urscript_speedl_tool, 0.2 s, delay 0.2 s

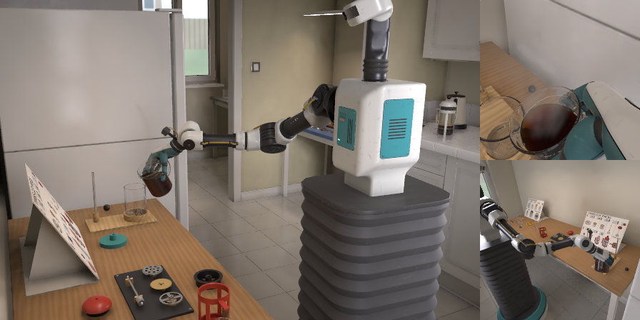R -330 531 1773, -30 91 -29, -75 -3 66, 89, tips 13 -6 124, 21 100 126, 4 95 126, -13 93 121, -28 95 107. Base. Camera 686, 0 26 97, 100 -1 0

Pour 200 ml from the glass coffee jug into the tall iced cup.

speedl(in_tool([0.009, -0.001, -0.005, -0.01, -0.35, -0.04]), a=5)
rq_move(58)
set_thumb([0.000, 0.000, 0.000])
set_index([0.000, 0.000, 0.000])
set_middle([0.000, 0.000, 0.000])
set_ring([0.000, 0.000, 0.000])
set_little([0.000, 0.000, 0.000])
set_base([0.000, 0.000, 0.00])
